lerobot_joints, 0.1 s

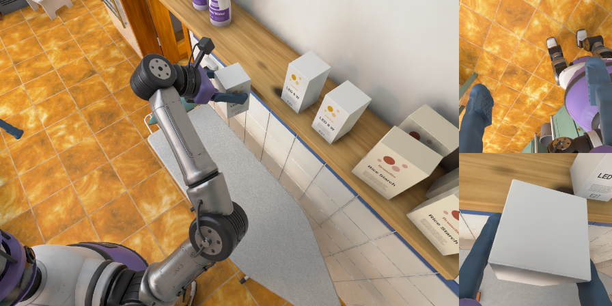R joints 149 37 -113 74 -108 106 69, 530 -424 1517, 48 -67 -56, -82 -58 0, 63. L joints -23 142 53 91 138 -103 41, 409 260 1366, 0 0 -100, 0 -100 0, 100. Torso joints 310. Camera 97 -489 2010, 45 9 -89, 14 -99 -2
{"right_j1.pos": 149.2, "right_j2.pos": 36.6, "right_j3.pos": -113.4, "right_j4.pos": 74.0, "right_j5.pos": -108.0, "right_j6.pos": 106.2, "right_j7.pos": 68.8, "right_grip.pos": 63, "left_j1.pos": -23.0, "left_j2.pos": 141.8, "left_j3.pos": 53.4, "left_j4.pos": 90.5, "left_j5.pos": 138.0, "left_j6.pos": -102.5, "left_j7.pos": 40.7, "left_grip.pos": 100, "t1.pos": 310.5}

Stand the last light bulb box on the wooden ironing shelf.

{"right_j1.pos": 149.0, "right_j2.pos": 33.3, "right_j3.pos": -111.8, "right_j4.pos": 61.7, "right_j5.pos": -108.4, "right_j6.pos": 101.5, "right_j7.pos": 57.2, "right_grip.pos": 58, "left_j1.pos": -23.1, "left_j2.pos": 141.9, "left_j3.pos": 53.4, "left_j4.pos": 90.4, "left_j5.pos": 138.0, "left_j6.pos": -102.5, "left_j7.pos": 40.7, "left_grip.pos": 100, "t1.pos": 310.4}
